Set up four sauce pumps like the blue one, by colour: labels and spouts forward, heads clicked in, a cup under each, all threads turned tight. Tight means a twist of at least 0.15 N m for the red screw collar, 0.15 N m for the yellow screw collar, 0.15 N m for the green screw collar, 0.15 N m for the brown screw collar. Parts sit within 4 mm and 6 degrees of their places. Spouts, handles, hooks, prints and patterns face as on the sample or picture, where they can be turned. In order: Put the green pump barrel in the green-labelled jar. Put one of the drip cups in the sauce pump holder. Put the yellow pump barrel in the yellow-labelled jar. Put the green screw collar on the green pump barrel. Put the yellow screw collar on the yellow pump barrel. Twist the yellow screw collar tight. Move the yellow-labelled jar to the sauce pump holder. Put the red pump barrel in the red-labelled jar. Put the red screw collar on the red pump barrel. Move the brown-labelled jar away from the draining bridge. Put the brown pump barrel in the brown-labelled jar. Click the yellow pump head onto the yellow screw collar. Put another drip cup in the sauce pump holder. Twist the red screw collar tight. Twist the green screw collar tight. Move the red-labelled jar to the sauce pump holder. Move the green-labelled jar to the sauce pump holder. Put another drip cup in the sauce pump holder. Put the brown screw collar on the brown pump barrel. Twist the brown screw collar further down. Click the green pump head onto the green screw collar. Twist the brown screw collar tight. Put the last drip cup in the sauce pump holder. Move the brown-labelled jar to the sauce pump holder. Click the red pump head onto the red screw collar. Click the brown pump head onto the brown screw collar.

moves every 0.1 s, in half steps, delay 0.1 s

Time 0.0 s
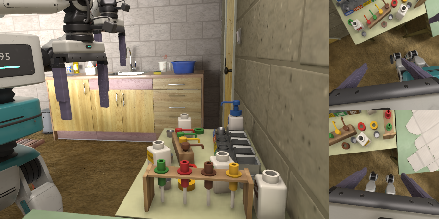C514 R446536399500600500458500409128e394478345 L447511485500600500458500409128e411459549

hold
B500500504
B500500514
B500500529
R501500502 L499500503 B500500542
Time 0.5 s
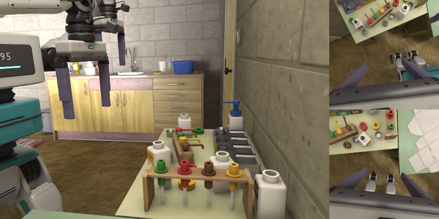C514 R447536402500600500460500408128e396478346 L446511488500600500461500408128e409459550

R501500504 B500500553
B500500562
L501500502 B500500569
B500500572
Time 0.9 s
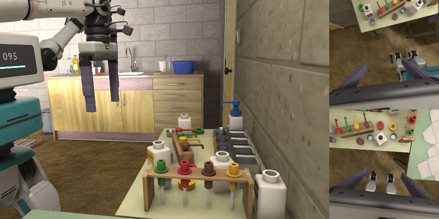C514 R453536420500600500477500403128e411478356 L436511505500600500477500403128e392459559

B500500571
B500500568
B500500563
B500500554
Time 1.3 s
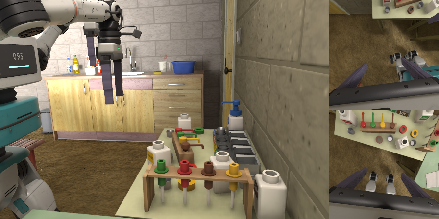C514 R455536444500600500498500400128e428478372 L421511523500600500499500400128e365459567

B500500543
B500500531
R499500498 L501500497 B500500517
R501500496 B502500505
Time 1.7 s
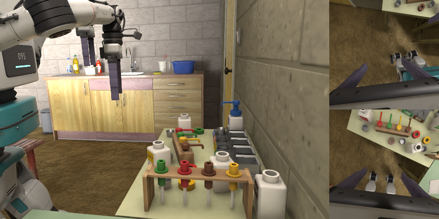C514 R454536458500600500511500401128e437478385 L410511532500600500511500401128e347460569

R501500497 L501500497 B510500499
B522500499
B534500500
B545500500
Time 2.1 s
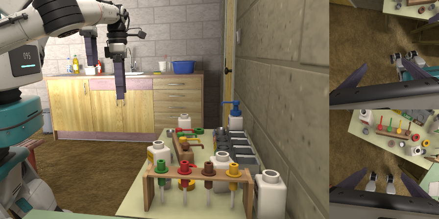C514 R460535458500600500511500401128e442478385 L416511532501600500511500401128e351459569

B553500499
B558500499
B561500499
B563500499
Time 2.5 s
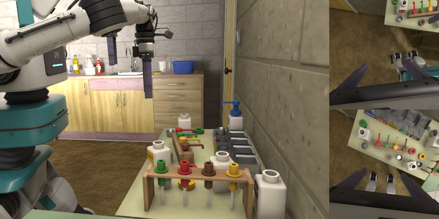C514 R485536461500600500510500401128e464478388 L441511535500600500511500401128e374459571

B561500499
B557500499
B551500499
B543500499
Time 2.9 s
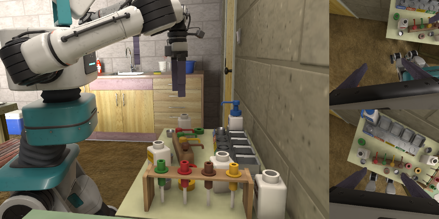C514 R511536463500600500510500401128e491478390 L468511537500600500511500401128e401459574

B533500500
B521500500
B509500500
B501500494
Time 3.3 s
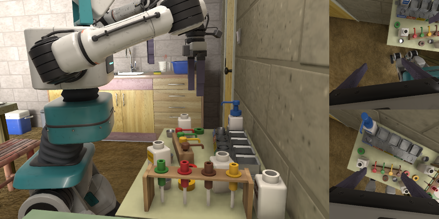C514 R525536464500600500510500400128e507478392 L481511538500600500511500401128e417459576

B499500483
B499500469
R503502497 L504500499 B500500456
B501500445
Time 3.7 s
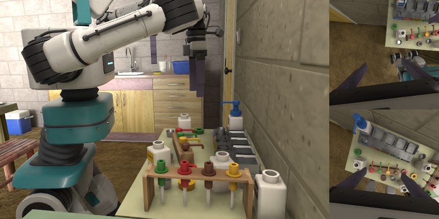C514 R524536457500600500503500400128e504478387 L486511534500600500504500400128e423459575

R499500498 L501500497 B501500437
B501500432
B500500429
B500500428
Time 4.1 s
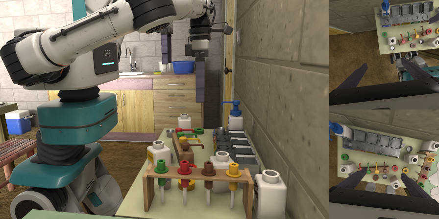C514 R524536435500600500483500401128e490478371 L502511518500600500484500401128e447459571

B500500430
B500500436
R500500500 B500500445
B500500455
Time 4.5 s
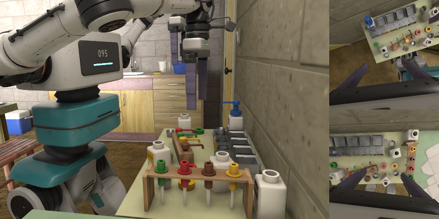C514 R519536414500600500465500406128e472478357 L513511500500600500466500406128e472459561

B500500467
B500500481
R501500502 L499500503
hold
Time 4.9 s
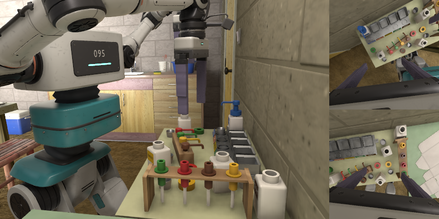C514 R514536403500600500455500411128e461478351 L518511489500600500456500410128e484459554

R501500502
L500500500
hold
hold
R487514485500500500460
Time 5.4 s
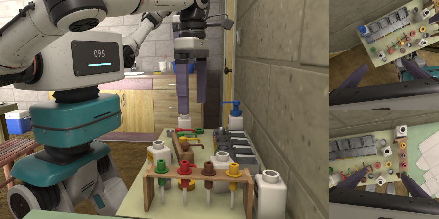C514 R515536404500600500455500410128e462478351 L518511490500600500456500410128e484459555

R474528470500500500460
R463540455500500500460
R457546448
R452550446500500500460
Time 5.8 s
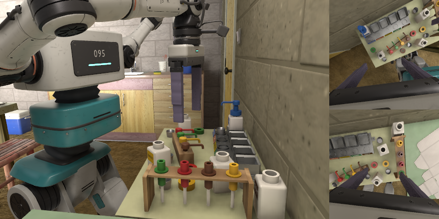C514 R510541398500600500455500410107e458481344 L518511490500600500456500410128e484459555

R452550446500500500460
R452550446501500502460e448524447
R454548447501500502461e448520453
R463540455
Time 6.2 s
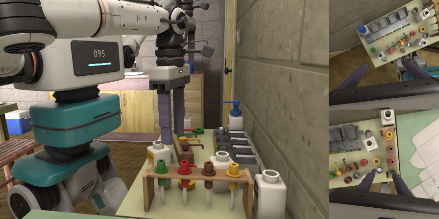C514 R499552386501600500456501410052e447487331 L518511490500600500456500410128e484459555

R472528469
R485516486
hold
hold
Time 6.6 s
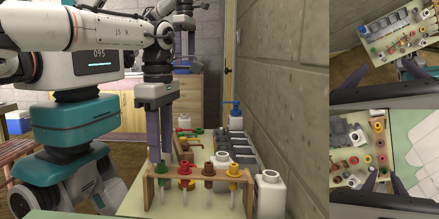C514 R493559378500600500456501410048e440490325 L517511490500600500456500410128e484459555

hold
hold
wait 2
L501500502500498500500
L500500506498496501500
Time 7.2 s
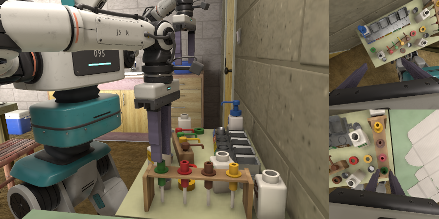C514 R493559379500600500456500410034e440490325 L518511490500600500456500410128e484459555

L501502510496494501500
R500500500 L502504514496492499500e488512514
L501504518496490499500e484514517
L500504519494488502500e488522521
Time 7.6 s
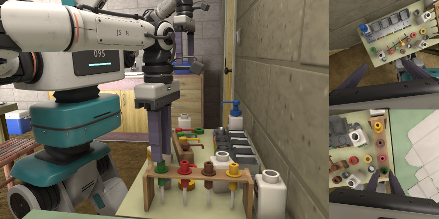C514 R493559379500600500456500410034e440490325 L518511492500600497461497408128e483461557

L500508521492486502500e488528523
L500510521490484503500e487534525
L498512520490484503500e489538524
L497516518491484505500e493542523
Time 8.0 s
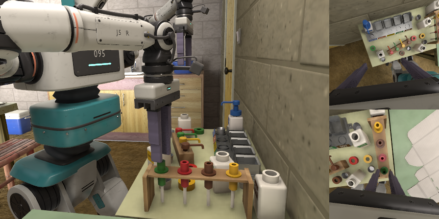C514 R493559378500600500456500410034e440490325 L518513496499600491470491405128e480468563

L496518514489486505500e496546522
L497520509490488507500e500550521
L495522504490488507500e505550515
L494524495488490508500e506552513
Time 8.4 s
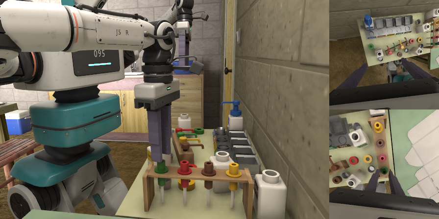C514 R493559378500600500456500410034e440490325 L517518499496598481483481403128e479479568

L495524489490494507500e515554508
L493524485492496509500e525552501
L494524479492498509500e530550495
L494520473494502508500e537546491
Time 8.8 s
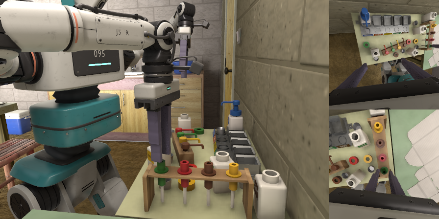C514 R493559378500600500456500410034e440490325 L516523496491596473489472405128e482490569

L492518469497504505500e541538485
L491514465499506504500e544532480
L491512465501506504500e547528475
Re498498501 L494510466504506501500e546516471
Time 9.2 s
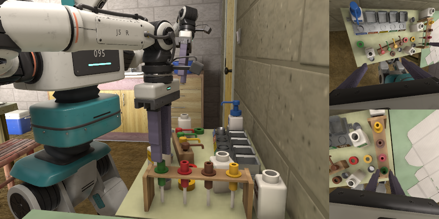C514 R493559378500600500456500410034e440490325 L514526490486595471487470406128e491499566

Re498500501 L494506466506508498500e543504470
L494502468507508496500e544498466
Re500500500 L494502473511508495500e540490467
L495502476511508495500e534484469
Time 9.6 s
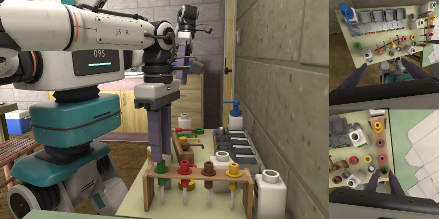C514 R493559378500600500456500410034e440490325 L513528482486596478481475405128e501501559

L498498480510506493500e530480470
L499498484512506492500e527474471
L498498488512504492500e523474472
L499496490512502492500e521476473
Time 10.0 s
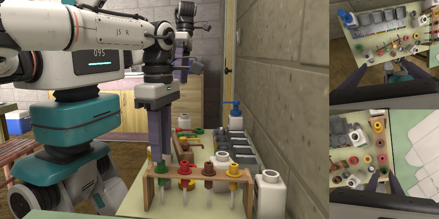C514 R493559378500600500456500410034e440490325 L512528478490599488475486404128e508497553

L500494494510502491500e514476479
L503496495510502491500e510478486
L503496497508502493500
L501496497506502494500e507484487
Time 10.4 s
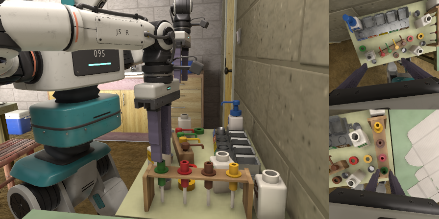C514 R493559378500600500456500410034e440490325 L512527477497600496473496404128e512492548

L502498499505500496500
L500498500503500497500e501488496
Le498492501
L500500500
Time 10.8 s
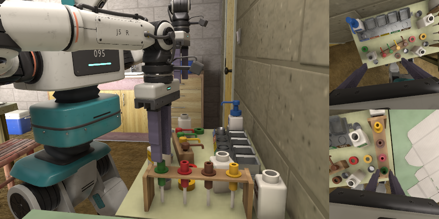C514 R493559378500600500456500410034e440490325 L512526476500600500473500404128e513489545

hold
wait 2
R499514498 L498504492500492500460
R499528498 L493510483500486500460
R497532499 L488516468500484500460
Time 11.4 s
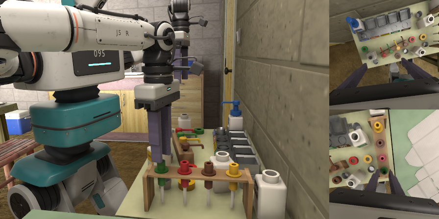C514 R493560378500600500456500410034e440491325 L512526476500600500475500403128e513488545

R498528501500500500478 L485520459500484500460
R500516500 L483522457500486500460
R500504500 L483522457500486500462
R500500500 L482522455500484500500
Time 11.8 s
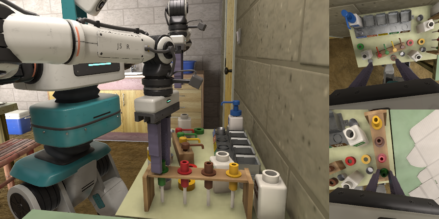C514 R493566378500600500456500410022e440494325 L509531468500600500487500401074e517487538

L481524451498484501500e518488457
L483524453498484501500e515488462
R500500500500500500492 L485522457500484500500
L481524453500484500500
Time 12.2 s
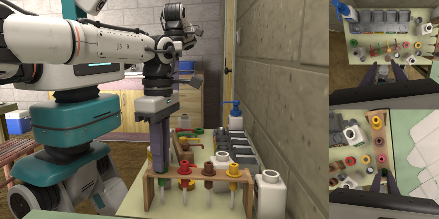C514 R493566378500600500456500410019e440494325 L505536457500600500499500400050e522484529

L481526451498486501500
L483528457498486501500
R500494500 L486530460498484501500
R500468500 L486536462498484501500
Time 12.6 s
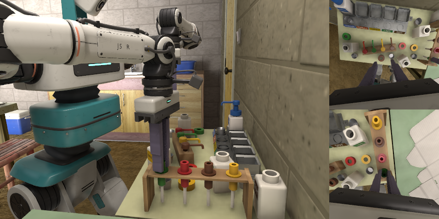C514 R493566378500600500456500410019e440494325 L502541448500600500509500400050e526484518

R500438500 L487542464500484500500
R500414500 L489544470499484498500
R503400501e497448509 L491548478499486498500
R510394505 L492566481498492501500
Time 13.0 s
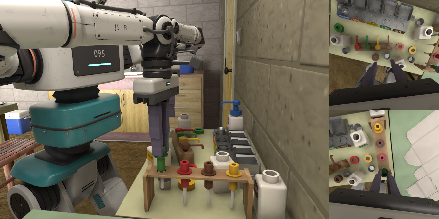C514 R493554378500600500455500410019e439488325 L499551439500600501524501403050e528486508

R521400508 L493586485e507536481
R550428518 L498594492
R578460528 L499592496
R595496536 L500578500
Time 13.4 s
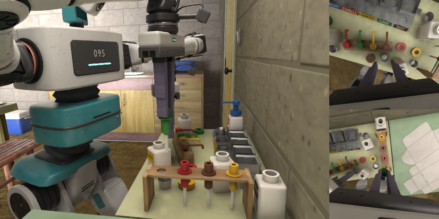C514 R498533380500600501456500410019e443478331 L497568436500600500527500404050e530494504

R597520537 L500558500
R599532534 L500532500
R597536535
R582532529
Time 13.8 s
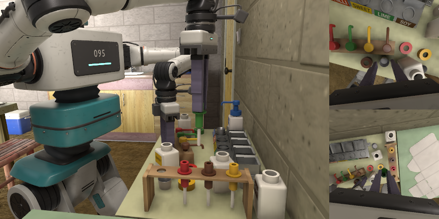C514 R519535388499600500456500410019e459479346 L497582436500600500527500404050e530502503

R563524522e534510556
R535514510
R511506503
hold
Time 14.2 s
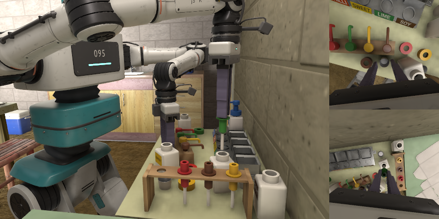C514 R533540394499600500456500410019e467482359 L497582436500600500527500404050e530502503

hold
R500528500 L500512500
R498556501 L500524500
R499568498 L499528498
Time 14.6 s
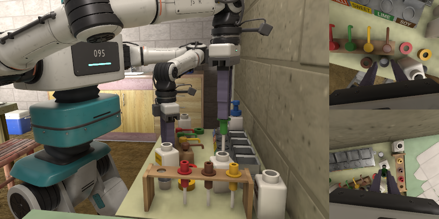C514 R533542394500600500456500410019e467483358 L497583436500600500527500404050e530502503

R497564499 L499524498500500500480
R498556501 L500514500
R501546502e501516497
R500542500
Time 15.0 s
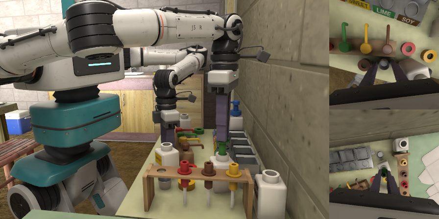C514 R532556394500600500456500410019e468491356 L497587436500600500527500404050e530505502

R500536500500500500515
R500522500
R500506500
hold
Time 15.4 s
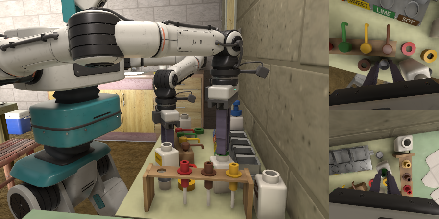C514 R532564394500600500455500410019e468494356 L497587436500600500527500404037e530505502

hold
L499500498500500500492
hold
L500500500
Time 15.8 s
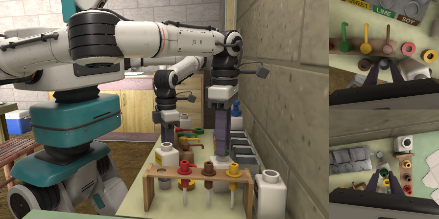C514 R532564394500600500456500410034e468494355 L497587436500600500527500404037e530505502

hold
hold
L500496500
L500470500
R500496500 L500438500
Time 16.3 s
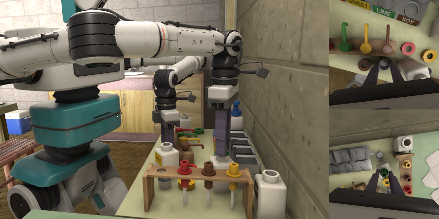C514 R532564394500600500456500410034e468494355 L497586436500600500527500404037e530505502

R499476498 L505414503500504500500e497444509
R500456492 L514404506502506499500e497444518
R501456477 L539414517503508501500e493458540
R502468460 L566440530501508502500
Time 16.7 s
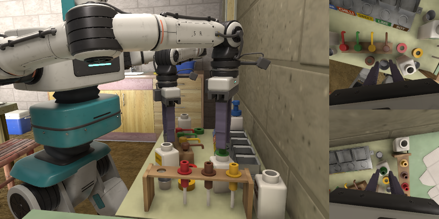C514 R532557392500600500456500410034e467491355 L500567437500600500524500403037e530495505

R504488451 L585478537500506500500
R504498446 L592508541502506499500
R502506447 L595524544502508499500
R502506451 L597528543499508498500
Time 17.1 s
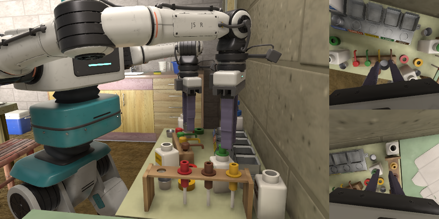C514 R533555381500600500455500410034e465490351 L518564446499600500518501402037e527494519

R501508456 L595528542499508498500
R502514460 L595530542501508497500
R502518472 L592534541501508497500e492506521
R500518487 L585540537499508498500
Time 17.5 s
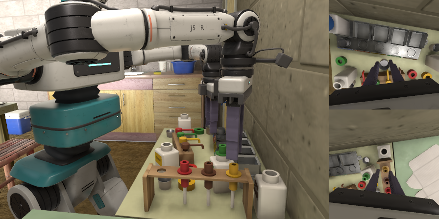C514 R534557372500600500455500410034e463492347 L539571455499600500512501401037e524498528

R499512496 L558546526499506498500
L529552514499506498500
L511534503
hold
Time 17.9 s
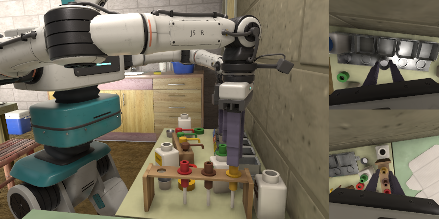C514 R534559371500600500456500410034e462493347 L550581460499600500507500400037e524502530

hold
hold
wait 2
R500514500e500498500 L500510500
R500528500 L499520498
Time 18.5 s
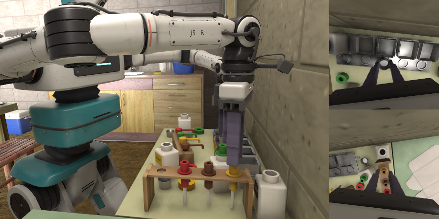C514 R533559371500600500455500410034e463493347 L550581460500600500507500400037e524502530

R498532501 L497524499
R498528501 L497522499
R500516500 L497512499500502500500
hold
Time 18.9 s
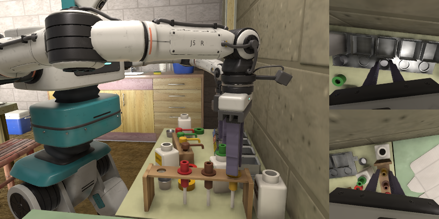C514 R533565371500600500456500410034e463495346 L550586460500600500507500400037e524504529

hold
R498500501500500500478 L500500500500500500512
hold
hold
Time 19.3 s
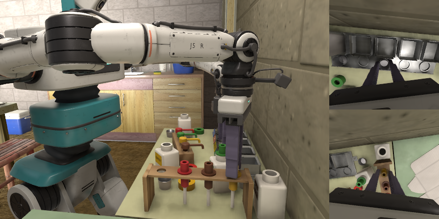C514 R533566371500600500456500410034e463495346 L550586460500600500506500400037e524504529

hold
hold
hold
R500500500500500500492
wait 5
L500496500
L499470503
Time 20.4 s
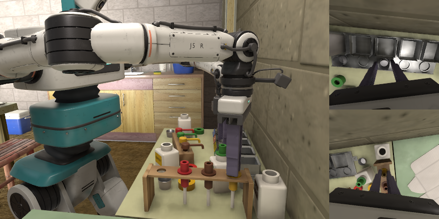C514 R533566371500600500456500410019e462495346 L550586460500600500506500400049e524504529

R500494500 L499442509500498500512
R500470500 L494436521
R500440500 L488448535500498500500
R501416502 L484470551500496500500
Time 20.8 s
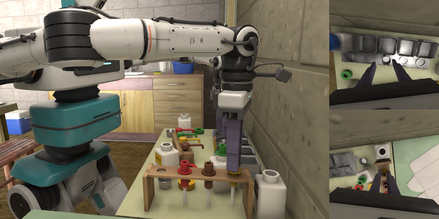C514 R533563371500600500456500410019e462494346 L549576462500600500507500400060e523500532

R501402502 L483490560501494502500
R495396506e499446517 L482508562
R487400512e494444514 L480516563500496500500
R471420534 L480520563502496499500
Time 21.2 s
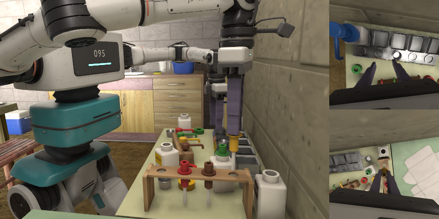C514 R532540372500600500456500410019e462484348 L545573476500600500511500401061e516500544

R452444555 L480520563503496501500
R439476567 L482520562501496502500
R433502573e482490483 L482518562500496500500
R429518576e488494487 L479518561500496500500
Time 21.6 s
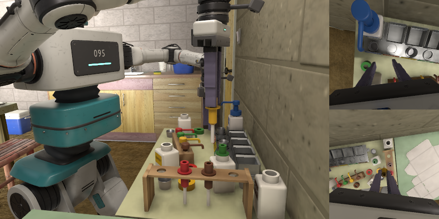C514 R523530382500600500456500410019e458477347 L541577488500600500514500401061e506502555

R429524576e493498492 L479520561500496500500
R432524578e497498499 L481520560500496500500
R432524578 L484516555502496499500
R432522578 L488512543502496499500
